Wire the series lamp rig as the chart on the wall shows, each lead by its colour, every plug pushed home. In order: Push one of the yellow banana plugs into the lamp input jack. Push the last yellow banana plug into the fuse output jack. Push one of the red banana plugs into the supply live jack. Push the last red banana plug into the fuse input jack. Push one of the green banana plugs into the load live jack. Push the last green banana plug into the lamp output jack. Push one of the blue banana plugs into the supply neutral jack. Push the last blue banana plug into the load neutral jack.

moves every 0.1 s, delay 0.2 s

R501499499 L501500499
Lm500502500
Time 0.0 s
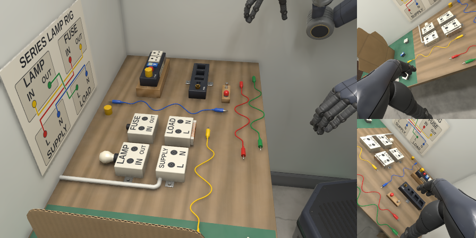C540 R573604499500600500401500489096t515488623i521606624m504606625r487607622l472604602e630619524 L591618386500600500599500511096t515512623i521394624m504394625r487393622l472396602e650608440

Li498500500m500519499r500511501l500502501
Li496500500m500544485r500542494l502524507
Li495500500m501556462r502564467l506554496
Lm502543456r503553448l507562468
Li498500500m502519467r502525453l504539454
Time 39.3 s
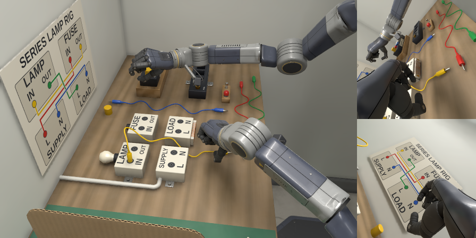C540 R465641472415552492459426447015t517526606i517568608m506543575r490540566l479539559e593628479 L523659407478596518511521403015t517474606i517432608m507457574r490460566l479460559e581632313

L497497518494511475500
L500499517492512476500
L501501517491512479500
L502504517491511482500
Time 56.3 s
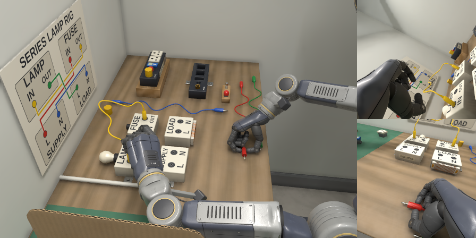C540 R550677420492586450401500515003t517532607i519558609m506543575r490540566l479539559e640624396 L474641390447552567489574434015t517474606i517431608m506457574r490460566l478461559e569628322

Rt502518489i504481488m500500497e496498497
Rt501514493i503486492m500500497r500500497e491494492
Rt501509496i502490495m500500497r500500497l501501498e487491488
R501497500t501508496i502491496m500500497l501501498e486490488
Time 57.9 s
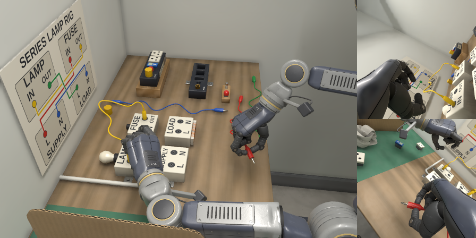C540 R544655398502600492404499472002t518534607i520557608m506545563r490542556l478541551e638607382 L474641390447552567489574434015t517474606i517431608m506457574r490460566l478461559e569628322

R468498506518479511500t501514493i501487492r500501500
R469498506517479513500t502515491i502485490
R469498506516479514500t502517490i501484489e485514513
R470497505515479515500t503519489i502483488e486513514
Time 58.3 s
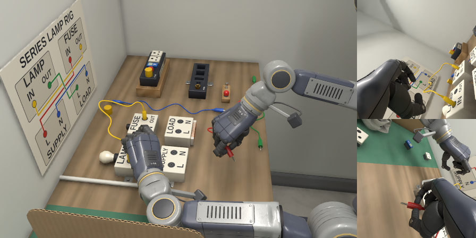C540 R528653400484596523420501440002t517534607i521556608m506545563r490543556l478542551e628622392 L474641390447552567489574434015t517474606i517431608m506457574r490460566l478461559e569628322

R469495503513479517500
R469495502512479518500
R467494500511480519500
R465495498509481519500e482509515
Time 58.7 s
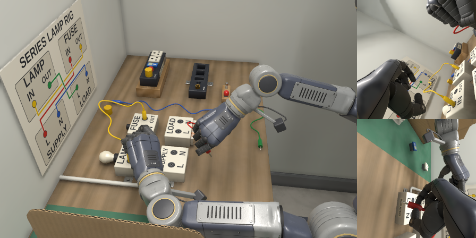C540 R515651401457584533439500421002t517534606i519556608m506545563r490543556l478542551e623626397 L474641390447552567489574434015t517474606i517431608m506457574r490460566l478461559e569628322

R463503497506484515500e477496500
R465511497504489510500e475485488
R479518498501495506500e484489490
R494520499e496498498
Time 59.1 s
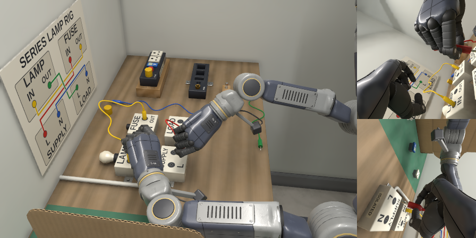C540 R498650401430566528463501407002t517534606i519556608m506545563r490543556l478542551e615629403 L474641390447552567489574434015t517474606i517431608m506457574r490460566l478461559e569628322

R502512501
Rt502514492i503487492
R501499500500500500500t501510495i502491495m500500499r500501499
Rt501509496i502492496r500500499
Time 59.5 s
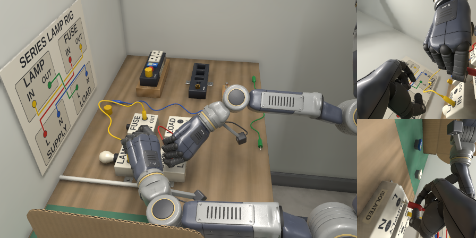C540 R492657400425562526467500405002t517534606i519556608m506545563r490543556l478542551e612627401 L474641390447552567489574434015t517474606i517431608m506457574r490460566l478461559e569628322

hold
Ri501491495m500500501
R502499501
hold
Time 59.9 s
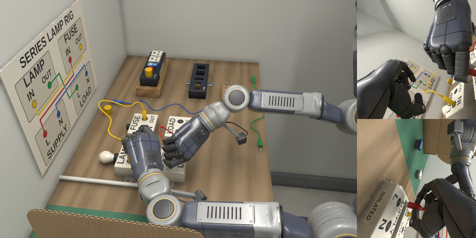C540 R492657400426562526467500405002t518534607i520557608m506545562r490543555l478542550e612627400 L474641390447552567489574434015t517474606i517431608m506457574r490460566l478461559e569628322

hold
hold
hold
hold
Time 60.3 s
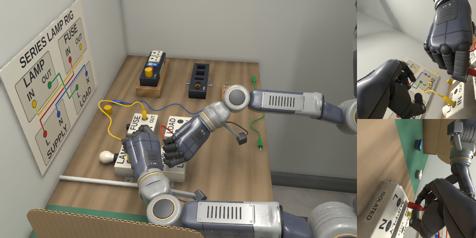C540 R492657400426562526467500405002t518534607i518557608m506545563r490543555l478542550e612627400 L474641390447552567489574434015t517474606i517431608m506457574r490460566l478461559e569628322

hold
R500500502e497496496
R499502502e495493493
R499502501e496494495
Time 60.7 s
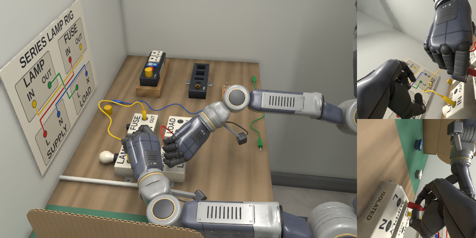C540 R492657400426562526467500405002t518534607i518557608m506545563r490543555l478542550e612627400 L474641390447552567489574434015t517474606i517431608m506457574r490460566l478461559e569628322

R501502501e498498498
R502502501
R501502501
R501502501
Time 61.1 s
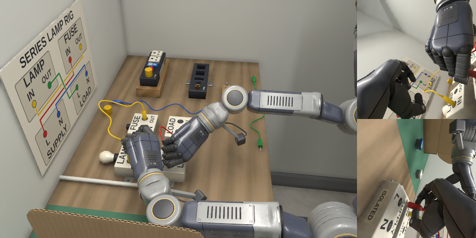C540 R491658400426562526467500405002t518534607i518557608m506545563r490543555l478542550e611625399 L474641390447552567489574434015t517474606i517431608m506457574r490460566l478461559e569628322

R501502501
R503502500
R505500501
R505500501
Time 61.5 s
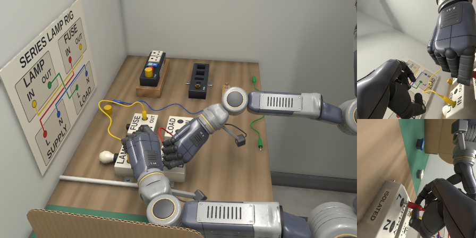C540 R491659400426562526467500405002t518534607i518557608m506545563r490543555l478542550e611626399 L474641390447552567489574434015t517474606i517431608m506457574r490460566l478461559e569628322

R504500501
R503500501
Rt500511494i502489494r500500501
Rt501513493i503487493
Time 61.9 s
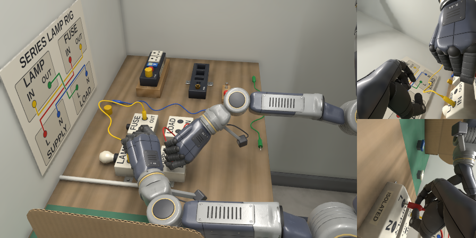C540 R493660400425562526467500405002t517534607i518557608m506545563r490543555l478542550e613626399 L474641390447552567489574434015t517474606i517431608m506457574r490460566l478461559e569628322

Rt501515491i503486491
R502500501t502519489i504482488l500500501
R502503501t504526481i506475480
R501506501t504527480i506474479
